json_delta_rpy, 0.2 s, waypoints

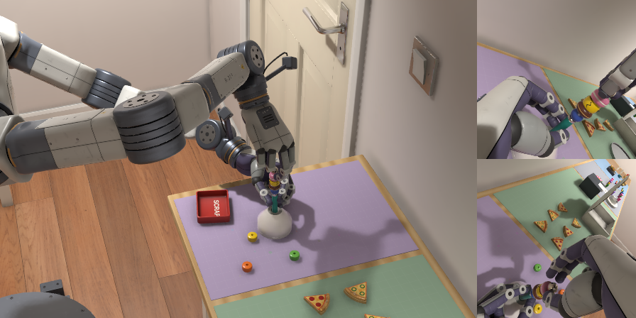R 600 -270 966, 0 0 -100, 25 -97 0, 17, tips 15 31 125, 23 62 126, 6 63 125, -10 41 66, -22 39 59. L 602 -263 876, -20 -96 -21, -98 20 -1, 6, tips 15 -35 125, 24 -56 126, 6 -57 125, -10 -43 56, -22 -42 51. Camera 179 -1392 1973, 23 74 -63, 95 -30 -1

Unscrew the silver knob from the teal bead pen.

{"right": {"position": {"x": -0.5, "y": -0.1, "z": 0.4}, "rotation": {"roll": 0.0, "pitch": 0.0, "yaw": 2.5}, "grip": 0.10, "thumb": {"thumb_x": 0.0, "thumb_y": 1.0, "thumb_z": 0.0}, "index": {"index_x": 0.0, "index_y": -7.0, "index_z": 0.0}, "middle": {"middle_x": 0.0, "middle_y": -5.0, "middle_z": 0.0}, "ring": {"ring_x": 0.0, "ring_y": 0.1, "ring_z": -0.4}, "little": {"little_x": 0.6, "little_y": -0.1, "little_z": -0.9}}, "left": {"position": {"x": -0.3, "y": 0.1, "z": 0.0}, "grip": 0.00, "thumb": {"thumb_x": 1.5, "thumb_y": -18.2, "thumb_z": -6.1}, "index": {"index_x": -2.0, "index_y": 11.5, "index_z": -4.7}, "middle": {"middle_x": -0.6, "middle_y": 7.8, "middle_z": -3.3}, "ring": {"ring_x": -0.2, "ring_y": -0.3, "ring_z": -0.2}, "little": {"little_x": 0.4, "little_y": 0.0, "little_z": 0.0}}}
